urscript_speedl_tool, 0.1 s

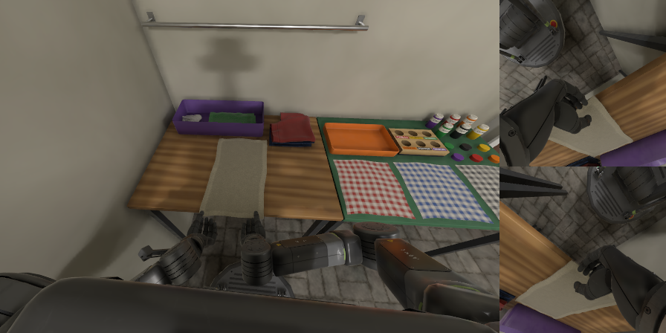R 22 594 224, -5 28 96, 1 96 -28, 21, tips 15 29 124, 21 65 125, 4 65 125, -12 65 122, -27 67 110. L -167 595 226, 1 27 96, 0 -96 27, 21, tips 15 -29 124, 21 -64 125, 4 -65 125, -13 -65 122, -28 -67 109. Base. Head 5 52. Camera 1418, 0 80 61, 100 0 0

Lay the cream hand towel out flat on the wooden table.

speedl(in_tool([0.003, -0.059, -0.002, 0.09, 0.03, 0.04]), a=5) # right
rq_move(136) # right
set_thumb([0.000, -0.050, 0.000]) # right
set_index([0.000, 0.045, 0.000]) # right
set_middle([0.000, 0.046, 0.000]) # right
set_ring([0.000, 0.027, 0.000]) # right
set_little([0.000, 0.042, 0.000]) # right
speedl(in_tool([0.001, 0.057, 0.000, -0.09, 0.03, -0.05]), a=5) # left
rq_move(136) # left
set_thumb([0.000, 0.050, 0.000]) # left
set_index([0.000, -0.047, 0.000]) # left
set_middle([0.000, -0.046, 0.000]) # left
set_ring([0.000, -0.027, 0.000]) # left
set_little([0.005, -0.036, 0.000]) # left
set_base([0.000, 0.000, 0.00])
set_head([0.00, 0.00])
